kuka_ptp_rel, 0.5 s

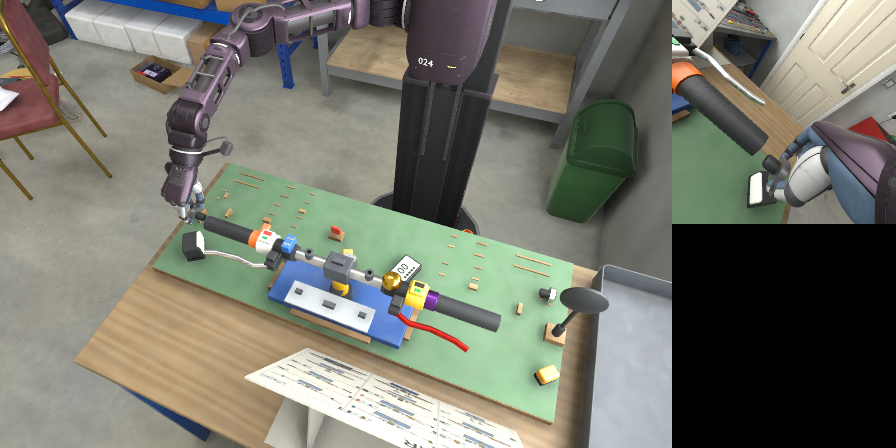R joints 94 50 -107 56 96 -43 7, 647 -373 1001, 0 1 -100, 100 1 0, 15, tips 12 20 104, 12 59 105, 5 38 52, -9 35 47, -18 35 43. Torso joints 705. Base. Camera 1042 162 1725, -53 -27 -80, -39 92 -5

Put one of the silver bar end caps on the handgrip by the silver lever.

PTP_REL {A1 -0.31, A2 -1.81, A3 0.39, A4 -1.61, A5 -0.05, A6 -0.31, A7 0.31}
GRIP(0.6)
